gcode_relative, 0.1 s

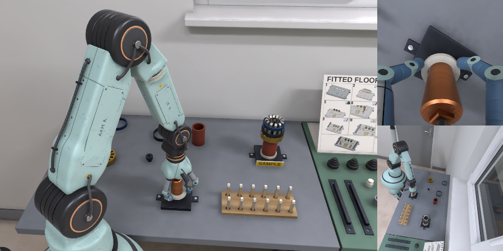R 261 -206 906, 1 0 -100, 0 100 0, 56, tips 0 -36 146, 32 18 146, -30 18 146. Base. Camera -472 -295 1755, 78 5 -62, 6 -100 -1

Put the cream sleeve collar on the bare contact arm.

G91 G1 X0.0 Y0.0 Z0.0 A0.0 B0.0 C0.0 S41.3
M100 (thumb) 0.0 -7.3 2.4
M100 (index) 9.3 6.6 3.5
M100 (middle) -7.7 5.2 3.0
